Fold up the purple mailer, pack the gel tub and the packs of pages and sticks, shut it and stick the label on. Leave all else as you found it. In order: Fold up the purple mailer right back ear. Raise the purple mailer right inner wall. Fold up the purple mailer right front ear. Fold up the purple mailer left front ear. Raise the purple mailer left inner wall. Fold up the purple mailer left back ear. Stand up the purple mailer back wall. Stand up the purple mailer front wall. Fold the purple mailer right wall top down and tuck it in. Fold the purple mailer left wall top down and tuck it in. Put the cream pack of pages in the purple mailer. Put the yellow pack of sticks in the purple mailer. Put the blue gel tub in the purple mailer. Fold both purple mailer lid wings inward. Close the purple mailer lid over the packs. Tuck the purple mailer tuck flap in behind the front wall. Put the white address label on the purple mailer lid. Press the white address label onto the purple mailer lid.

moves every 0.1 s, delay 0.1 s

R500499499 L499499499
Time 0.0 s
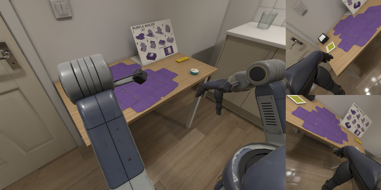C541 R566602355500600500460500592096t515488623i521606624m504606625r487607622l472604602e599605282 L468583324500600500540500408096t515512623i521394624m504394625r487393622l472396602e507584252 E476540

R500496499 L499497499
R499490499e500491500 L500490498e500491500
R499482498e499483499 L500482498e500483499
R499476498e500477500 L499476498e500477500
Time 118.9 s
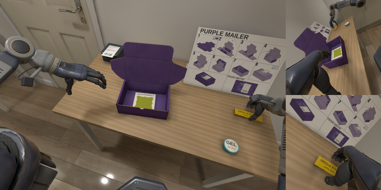C552 R624643333500600500539500592058t515509625i520583626m504582626r488583622l473584609e593621241 L441610342513599502402514487096t516525615i521382616m504380617r488380613l472385595e377573272 E512552

R501516500500500500500t500503500
R500509499t500504500
Rt500504500i500497500m500498500
Rt500510499i499494499m500497499
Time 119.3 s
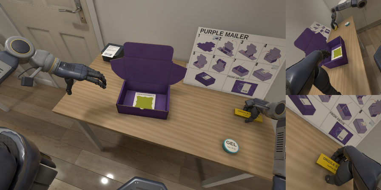C552 R624649334500600500539500592051t515513625i521579626m504579625r488580622l473582609e590623240 L441610343513599502402514487096t516525615i521382616m504380617r488380613l472385595e377573273 E512552

Rt500507499i499496499m500498499
Rt500507499i500495500m500495500r500490500l500491500
Rt501511498i500493499m500493499r500489500l500490500
R500499499t501518496i500489498m500492499l500491500
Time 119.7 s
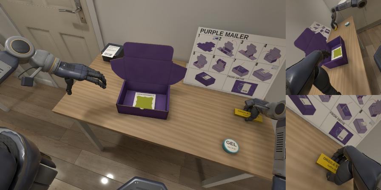C552 R624649333500600500539500592037t515522624i521573625m504575625r488574622l472576609e590623240 L441610343513599502402514487096t516525615i521382616m504380617r488380613l472385595e377573273 E512552

Rt501517496i500489498m500493499r500495500l500495500
Ri500489498m500494499r500496499l500496500
Rt501517496i500489498m500493499r500496499l500497500
R500491499i500489498r500496499l500497500
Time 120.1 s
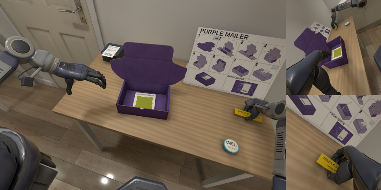C552 R624649333500600500539500592031t516524624i521570625m504570625r487570622l472568609e590623240 L441610343513599502402514487096t516525615i521382616m504380617r488380613l472385595e377573273 E512552

R500479499t500519495r500497499
R500464499
R500453499
R493451500500497500500
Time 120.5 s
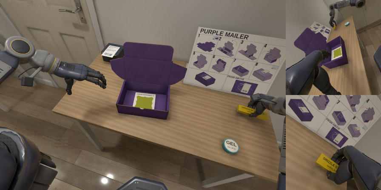C552 R624637333500600500539500592030t516524624i521570625m504570625r487569622l472567609e593621241 L441610342513599502402514487096t516525615i521382616m504380617r488380613l472385595e377573273 E512552

R484455500500493500500e518483511
R472469501500487500500e512488508
R463486501500483500500
R457496501499481500500
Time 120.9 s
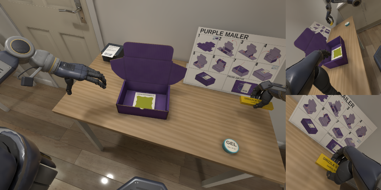C552 R613621334501600500522500598030t516524624i521570625m504570625r487569622l472567609e600614246 L441610342513599502402514487096t516525615i521382616m504380617r488380613l472385595e377573273 E512552

R456499501500481501500
R457499501500481501500
R458499501500481500500
R457499502500481500500e498499507
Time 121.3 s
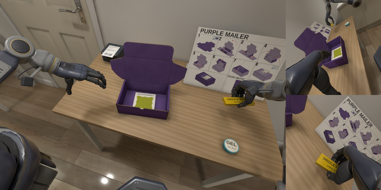C552 R596620335500600500497500600030t516524624i521570625m504570625r487569622l472567609e598616247 L441610342513599502402514487096t516525615i521382616m504380617r488380613l472385595e377573273 E512552

R457500501500481501500e499498508
R457499501500481501500
R457499501500481500500
R457499502500481500500
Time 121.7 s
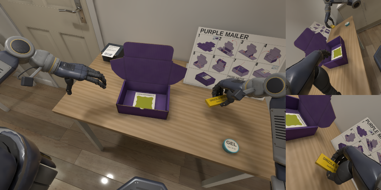C552 R575620337500600500464500593030t516524624i521570625m504570625r487569622l472567609e596615253 L441610342513599502402514487096t516525615i521382616m504380617r488380613l472385595e377573273 E512552

R458499502500481500500t499519495r501498500
R458499503500481501500
R458499505500481501500
R459500506500482500500e496490522
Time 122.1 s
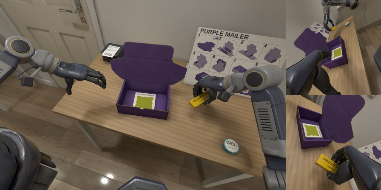C552 R558620338500600500442500581030t515524624i521570625m504570625r488570622l472567609e595614258 L441610342513599502402514487096t516525615i521382616m504380617r488380613l472385595e377573272 E512552

R459501507500482500500e495489523
R459500509501481501500e492489525
R459500509500481501500
R459501509500481501500
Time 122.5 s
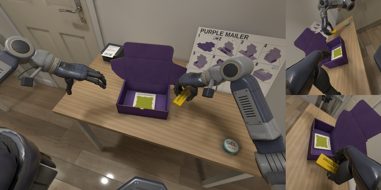C552 R540621343500600500421500561030t515524624i521570625m504570625r488570622l472567609e593609269 L441610342513599502402514487096t516525615i521382616m504380617r488380613l472385595e377573272 E512552

R459501510501481500500
R459500510501481500500
R460501510500482501500
R463507509500483501500
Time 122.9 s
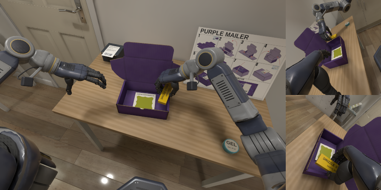C552 R521621347501600500407501536030t515524624i521570625m504570625r488570622l472567609e585603281 L442610342513599502402514487096t516525615i521382616m504380617r488380613l472385595e377573272 E512552

R467516508501485500500
R479526504501490500500
R492535501e493509497
R500536499500499501500e498511492
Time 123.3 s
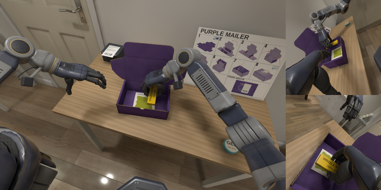C552 R509633351501600500402501518030t515524624i521570625m504570625r488570622l472567609e576602288 L442610342514599502402514487096t516525615i521382616m504380617r488380613l472385595e377573272 E512552

R502531499
R501524498
R500517498
R500509499
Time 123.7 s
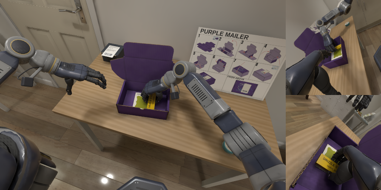C552 R509644351500600499401500517030t515524624i521570625m504570625r488570622l472567609e574606285 L442610342513599502402514487096t516525615i521382616m504380617r488380613l472385595e377573272 E512552

hold
hold
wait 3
R502499499
hold
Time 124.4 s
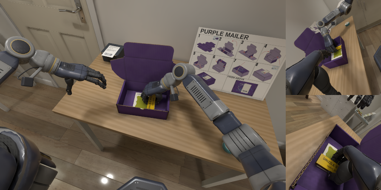C552 R509645351500600500402500517030t515524624i521569625m504570625r488570622l472567609e574606285 L442610342513599502402514487096t516525615i521382616m504380617r488380613l472385595e377573272 E512552

hold
hold
R500498499t500512497i499493499m501496499
R501496499t500503500i500498500m500499500r500499500
R501488499t500499500i500501500m500501500r500501500l500501500
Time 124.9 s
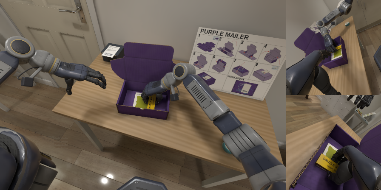C552 R510645351500600500402500517031t515524624i521570625m504570625r488570622l472567609e574606285 L442610342513599502402514487096t516525615i521382616m504380617r488380613l472385595e377573272 E512552

R501479499t500498500i500502500m500503500r500503500l500503500
R500469499t500497500i500504500m500504500r500504500l500504500
R502462497500501500500t500495500i500505500m500505500r500507500l500507500
R512462490500504500500t500487500i500513500m500513500r500513500l500519500e514491501
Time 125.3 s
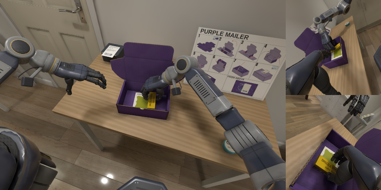C552 R510634351500600500402500518038t515520624i521573626m504574625r488574622l472570609e575604286 L442610342513599502402514487096t516525615i521382616m504380617r488380613l472385595e377573272 E512552

R524468483500509500500t500480500i500519500m500519500r500519500l499520499e523499490
R535481476500513500500t500480500i500520500m500520500r500520499l501518496e526511477
R541493471500515500500e526519466
R544498469500516500500l501506498
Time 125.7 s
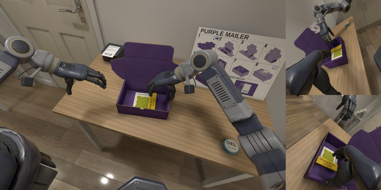C552 R523623341500600501406500535085t515497624i521597626m504597626r488597622l473594607e587606278 L442610342514599502402514487096t516525615i521382616m504380617r488380613l472385595e377573272 E512552

R544498469499517500500
R544498469499517500500l500502499
R544498469499516500500l500502499
R544498469499516499500
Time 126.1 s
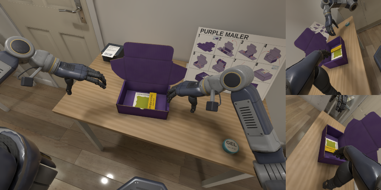C552 R540622329499600501417499555087t515496624i521598626m504598626r488599621l473597606e592614263 L441610342514599502402514487096t516525615i521382616m504380617r488380613l472385595e377573272 E512552

R544498469499516499500e503514461
R544498469500516500500e500512462
R544498469500516500500
R544498469499516500500
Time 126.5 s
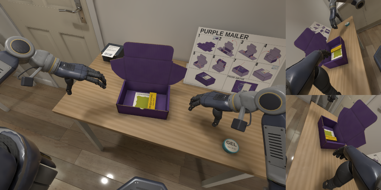C552 R559621316499600501433499574087t515496624i521598626m504598625r488599621l472599605e592621245 L441610343514599502402514487096t516525615i521382616m504380617r488380613l472385595e377573273 E512552

R544498470499517499500
R544498470499517499500e491506473
R544500470499516500500e496502470
R538511473499513500500e487506472
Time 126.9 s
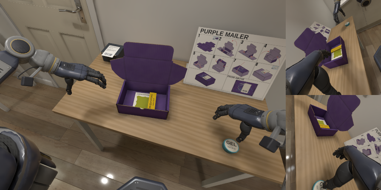C552 R578620303500600501454499589087t515496624i521598626m504598625r488599621l472599605e587625232 L442610343513599502402514487096t516525615i521382616m504380617r488380613l472385595e377573273 E512552

R530522479499510500500e473512479
R516525489499506500500e470512489
R505522497
R500513499500500499500
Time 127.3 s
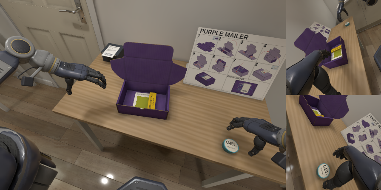C552 R588630296499600500466500594087t515496624i521598626m504598625r488599621l472599605e575630223 L442610343513599502402514487096t516525615i521382616m504380617r488380613l472385595e377573273 E512552

R500505499
hold
hold
R501512499t500505500i500497500m500496500r500495500l500499501
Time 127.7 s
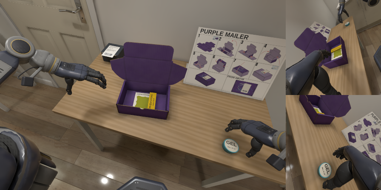C552 R588631296500600500466500594087t515496624i521598626m504598625r488599621l472599605e573631223 L442610343513599502402514487096t516525615i521382616m504380617r488380613l472385595e377573273 E512552

R501524499t500506500i500496500l500493503
R501529499t500505500m500495500r500494500l500497502
R501529499t500503500i500497500m500495500r500496500l500496502
R500524499i500497500e470504510
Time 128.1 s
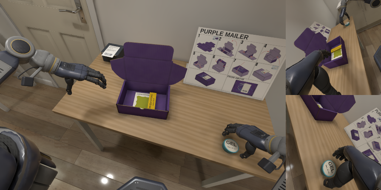C552 R588641296500600500466500594077t515501624i521594626m504593625r488593621l473594607e563633223 L442610343513599502402514487096t516525615i521382616m504380617r488380613l472385595e377573273 E512552

R500516499t500502500i500501500m500500499e478503509
R500508499t500507500i500499500m500499500e490501505
Rt500501500i500498500
Rm500499500
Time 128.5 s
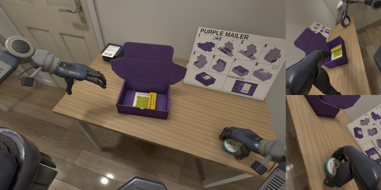C552 R588647296500600500466500594070t515506624i521592626m504591625r488591621l473592608e553634227 L442610343513599502402514487096t516525615i521382616m504380617r488380613l472385595e377573273 E512552

hold
Rt500505500i500498500m500496500r500495500l500494501
Ri500497500m500495500l500493501
Ri500497500m500495500r500495500l500494500
Rt500504500i500497500m500495500r500495500l500495500
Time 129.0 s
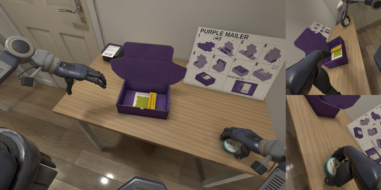C552 R588647296500600500466500594063t515509624i521588626m504586625r488587621l473585609e553634227 L442610343513599502402514487096t516525615i521382616m504380617r488380613l472385595e377573273 E512552

Rt500504500i500497500m500495500r500495500l500495500
Rt500504500i500497500m500495500r499495500l500495500
Rt499504500i500496500m500495500r499495500l500495500
Rt499499500m500501500r500495500l500495500
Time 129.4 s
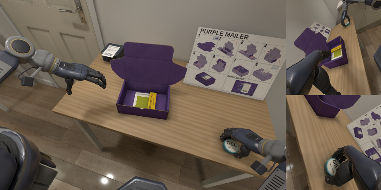C552 R588647296500600500466500594055t515512624i521584626m504581625r487580621l473578609e553634227 L442610343513599502402514487096t516525615i521382616m504380617r488380613l472385595e377573273 E512552

Ri500496500m500501500r500495500l500495500
Ri500496500r500495500l500495500
Ri500495500r500495500l500495500
Ri500495500r500495500l500495500
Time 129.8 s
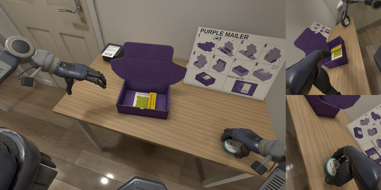C552 R588647296500600500466500594055t515511624i521579626m504582625r487573621l472572609e553634227 L442610343513599502402514487096t516525615i521382616m504380617r488380613l472385595e377573273 E512552

Rt500502500i500499500r500502500l500505500
Rt501511499i500497499m500497499
Rt501520498i500493499m500495499
Rt502523496i500488498m500494499
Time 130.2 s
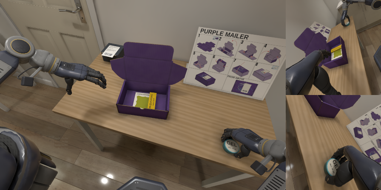C552 R588647296500600500466500594051t515514624i521579626m504581625r487575621l472576609e553634227 L442610343513599502402514487096t516525615i521382616m504380617r488380613l472385595e377573273 E512552

R500498499t501520497
R500488499t501521497i499485498m500491499r500497500l500498500
R500475499
R500460499
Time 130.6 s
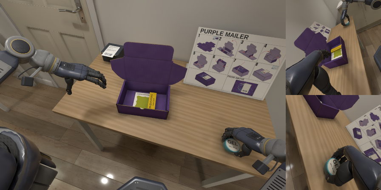C552 R588642295500600500466500594050t515514624i521578626m503580625r487574622l472575609e558634226 L442610343513599502402514487096t516525615i521382616m504380617r488380613l472385595e377573273 E512552

R499452500t501523496m501493499r500498500
R490454506500502500500
R478462512500504500500
R466478519500505501500e523492514
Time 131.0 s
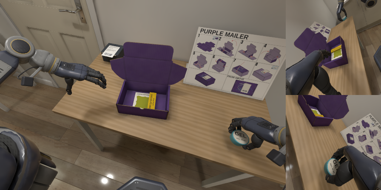C552 R583623299501600500469500595050t515514624i521578626m504580625r487573622l472575609e578629228 L441610343513599502402514487096t516525615i521382616m504380617r488380613l472385595e377573273 E512552

R458493525500506501500e509496516
R454499527500507500500e502498520
R453499527501508500500e503497524
R454500527501508501500e506495529
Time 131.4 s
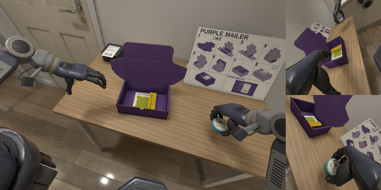C552 R567621309501600499477501597050t515514624i521578626m504580625r487573622l472575609e581628234 L442610343513599502402514487096t516525615i521382616m504380617r488380613l472385595e377573273 E512552

R454500527501507501500r501497499e506492535
R454500527501507500500
R454500527501508500500
R454499527501508501500
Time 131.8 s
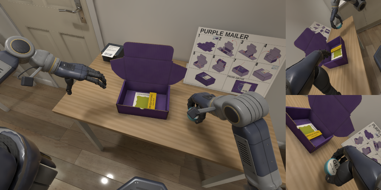C552 R546621322501600499488501599050t515514624i521578626m504580625r488573621l472575609e584624249 L442610343513599502402514487096t516525615i521382616m504380617r488380613l472385595e377573273 E512552

R454499527501507501500
R455500527501507500500e484482544
R455500527500508500500e479481542
R455500527500508501500e473481539
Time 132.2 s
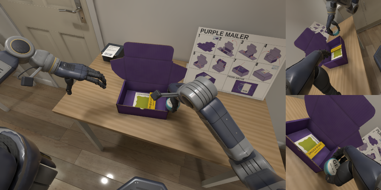C552 R523621336501600500501500600050t515514624i521578626m504580625r488573621l472575609e576615274 L442610342513599502402514487096t516525615i521382616m504380617r488380613l472385595e377573272 E512552

R454500527501507501500e469481535
R455499527501507500500
R456501526500507500500
R460507524500507501500
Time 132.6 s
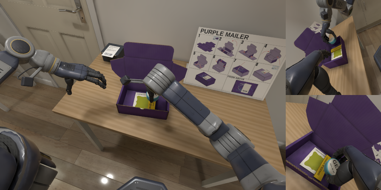C552 R506621347501600500511500599050t515514624i521578626m504580625r488573621l472575609e566609286 L442610342513599502402514487096t516525615i521382616m504380617r488380613l472385595e377573272 E512552

R466515520501506501500
R481527512
R495536504e499509493
R502536500r500499500
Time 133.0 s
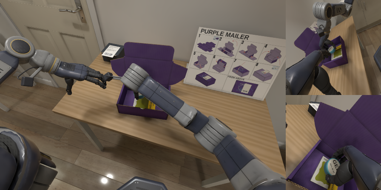C552 R493630354500600500517500599050t515514624i521578626m504580625r488573621l472575609e553605291 L442610342514599502402514487096t516525615i521382616m504380617r488380613l472385595e377573272 E512552

R503530499
R501523499
R501515499
R501507498
